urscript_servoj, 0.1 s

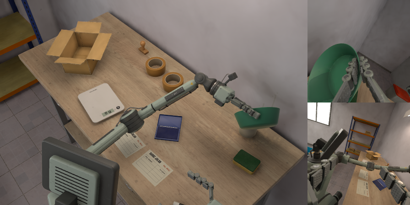R joints 70 37 -13 101 -35 85 -28, 382 -106 345, -37 93 -7, 92 38 8, 116. L joints 86 24 -43 47 -68 63 -9, 813 81 240, 45 -88 -19, -62 -45 63, 7. Torso joints 280. Camera 205 -487 1196, 23 62 -75, 91 -41 -6
servoj([1.2131, 0.6473, -0.2314, 1.7656, -0.6132, 1.4761, -0.4944]) # right
rq_move(0) # right
servoj([1.5068, 0.4142, -0.7485, 0.8239, -1.1952, 1.1034, -0.1616]) # left
rq_move(239) # left
set_torso([0.280])

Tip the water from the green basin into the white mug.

servoj([1.4998, 0.4110, -0.7214, 0.7922, -1.1622, 1.1092, -0.1620]) # left
rq_move(255) # left
